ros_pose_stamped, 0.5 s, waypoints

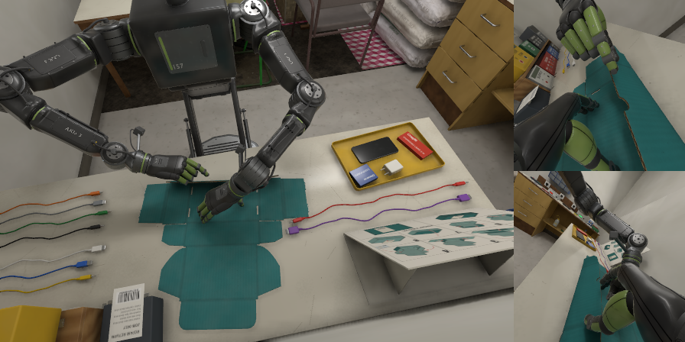R 432 -54 72, 10 42 -90, 20 88 43, 39, tips 16 14 125, 15 93 126, 6 43 75, -10 40 66, -21 39 60. L 529 17 14, 2 -4 -100, -2 100 -4, 96, tips 15 14 121, 21 -105 125, 4 -106 125, -13 -107 122, -28 -104 102. Base. Camera 870 105 755, -52 5 -85, 17 98 -5
right_pose: {position: {x: 0.4321, y: -0.0538, z: 0.0722}, orientation: {x: 0.111, y: 0.969, z: 0.220, w: 0.024}}
right_gripper: {position: 0.0389}
right_thumb: {thumb_x: 0.0163, thumb_y: 0.0144, thumb_z: 0.1249}
right_index: {index_x: 0.0148, index_y: 0.0933, index_z: 0.1255}
right_middle: {middle_x: 0.0064, middle_y: 0.0433, middle_z: 0.0747}
right_ring: {ring_x: -0.0097, ring_y: 0.0400, ring_z: 0.0661}
right_little: {little_x: -0.0215, little_y: 0.0390, little_z: 0.0598}
left_pose: {position: {x: 0.5286, y: 0.0173, z: 0.0144}, orientation: {x: -0.013, y: 1.000, z: -0.018, w: 0.011}}
left_gripper: {position: 0.0960}
left_thumb: {thumb_x: 0.0149, thumb_y: 0.0144, thumb_z: 0.1213}
left_index: {index_x: 0.0212, index_y: -0.1047, index_z: 0.1246}
left_middle: {middle_x: 0.0042, middle_y: -0.1062, middle_z: 0.1252}
left_ring: {ring_x: -0.0126, ring_y: -0.1069, ring_z: 0.1216}
left_little: {little_x: -0.0281, little_y: -0.1044, little_z: 0.1022}
base: {forward: 0.0000, left: 0.0000, turn_left: 0.000}

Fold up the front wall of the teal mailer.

right_pose: {position: {x: 0.4092, y: -0.0796, z: 0.0953}, orientation: {x: 0.273, y: 0.932, z: 0.227, w: 0.067}}
right_gripper: {position: 0.0476}
right_thumb: {thumb_x: 0.0140, thumb_y: 0.0043, thumb_z: 0.1249}
right_index: {index_x: 0.0147, index_y: 0.0926, index_z: 0.1251}
right_middle: {middle_x: 0.0064, middle_y: 0.0438, middle_z: 0.0746}
right_ring: {ring_x: -0.0099, ring_y: 0.0399, ring_z: 0.0655}
right_little: {little_x: -0.0212, little_y: 0.0391, little_z: 0.0588}
left_pose: {position: {x: 0.5246, y: 0.0244, z: -0.0095}, orientation: {x: -0.020, y: 1.000, z: -0.001, w: 0.000}}
left_gripper: {position: 0.0896}
left_thumb: {thumb_x: 0.0186, thumb_y: 0.0079, thumb_z: 0.1224}
left_index: {index_x: 0.0212, index_y: -0.1057, index_z: 0.1242}
left_middle: {middle_x: 0.0046, middle_y: -0.0878, middle_z: 0.1276}
base: {forward: 0.0005, left: -0.0001, turn_left: 0.000}
